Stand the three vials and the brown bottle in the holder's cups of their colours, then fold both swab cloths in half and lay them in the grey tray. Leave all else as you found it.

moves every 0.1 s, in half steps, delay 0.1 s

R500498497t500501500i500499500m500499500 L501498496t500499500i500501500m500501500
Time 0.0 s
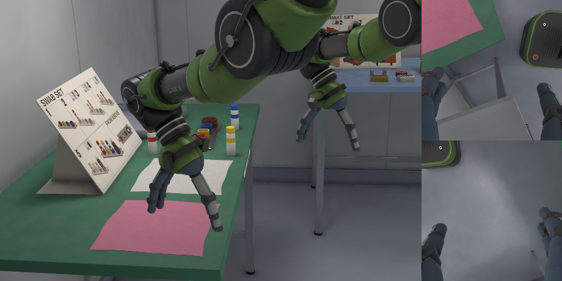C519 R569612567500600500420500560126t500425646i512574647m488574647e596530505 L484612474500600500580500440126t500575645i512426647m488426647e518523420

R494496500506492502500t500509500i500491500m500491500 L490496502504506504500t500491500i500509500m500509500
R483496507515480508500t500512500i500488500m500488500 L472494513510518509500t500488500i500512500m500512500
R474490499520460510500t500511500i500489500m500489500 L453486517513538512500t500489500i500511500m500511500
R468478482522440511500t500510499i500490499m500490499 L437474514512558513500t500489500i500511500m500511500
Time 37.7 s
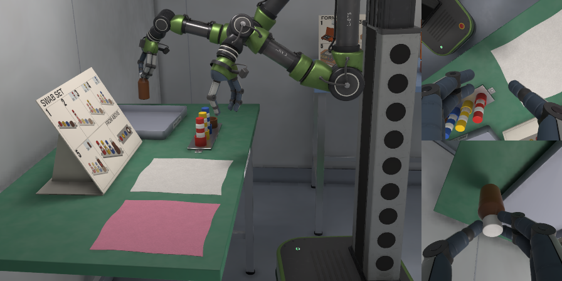C519 R429609780471594482555501416019t500481645i512516647m488517647e538570757 L506606633500600500428500431048t500533646i512468647m488468647e596590634

R613490381499492499500i500486495
R613492381499492499500
R613492381499492499500
R612492380499492499500
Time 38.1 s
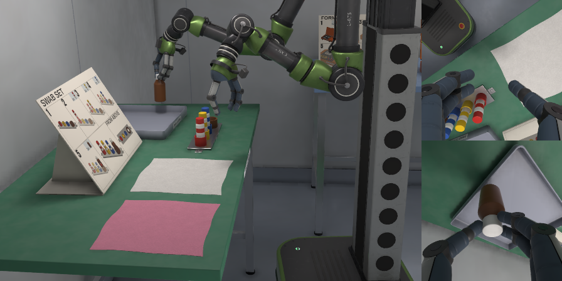C519 R447607760472594480558500419018t500481645i512516647m488517646e555581749 L506607633500600500428500431048t500533646i512468647m488468647e596590634

R612492380500492500500
R610492381500492500500
R610492381499492499500
R610492381499492499500
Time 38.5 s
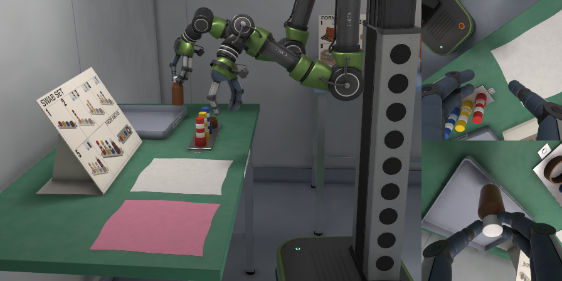C519 R466606740472594479562501421018t500481645i512516647m488517646e572587743 L506607633500600500428500431048t500533646i512468647m488468647e596590634

R608494384499492499500
R603500390499492499500
R583508413
R560514438499496499500
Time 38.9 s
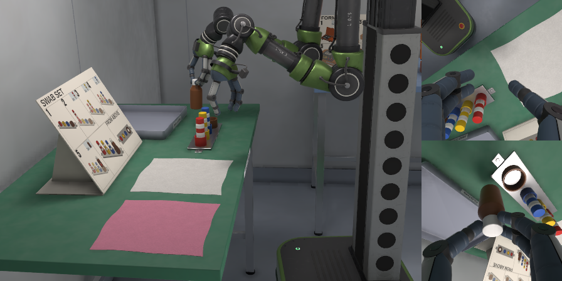C519 R486605718474594478566501425018t500481645i512516647m488517646e588589742 L506607633500600500428500431048t500533646i512468647m488468647e595590634

R533514465
hold
hold
hold
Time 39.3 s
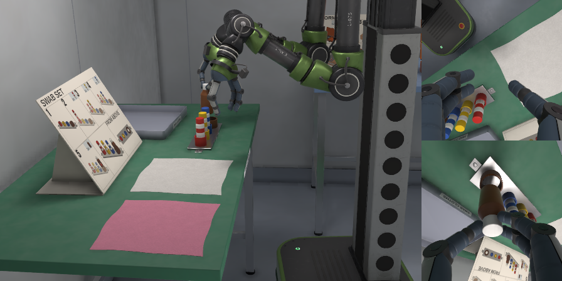C519 R492607712474594477566500425018t500481645i512516647m488517646e590590743 L506607633500600500428500431048t500533646i512468647m488468647e595590634

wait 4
R501498501
hold
hold
R504504501501500499500
R506510502503500497500
R506516502502500494500
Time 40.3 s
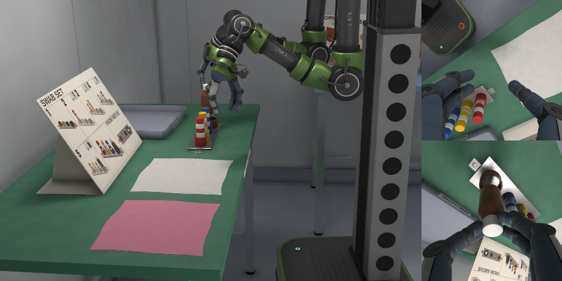C519 R492607712475594477567500425018t500481645i512516647m488517646e590590743 L506607633500600500428500431048t500533646i512468647m488468647e595590634

R506520502502500494500
R504526501
R504532501
R504538501501500499500
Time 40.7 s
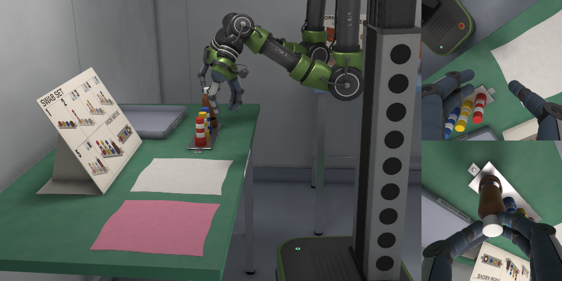C519 R493611712478595479567499425018t500481645i512516647m488517646e590590743 L506607633500600500428500431048t500533646i512468647m488468647e595590634

R503540500
R501536501
R501528501
R501516501
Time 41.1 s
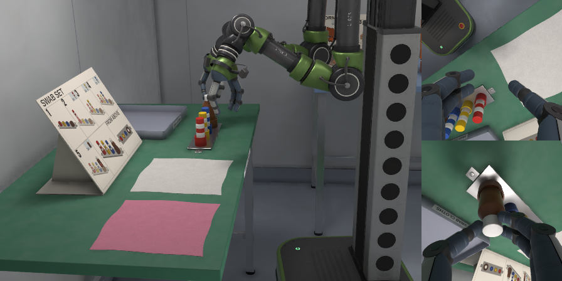C519 R493618712479595479567499425018t500481645i512516647m488517646e592590744 L506607633500600500428500431048t500533646i512468647m488468647e595590634

hold
hold
Rt500511496i500489496m500490496 L499498526
R501498501t500504499i500496499m500497499 L496496550
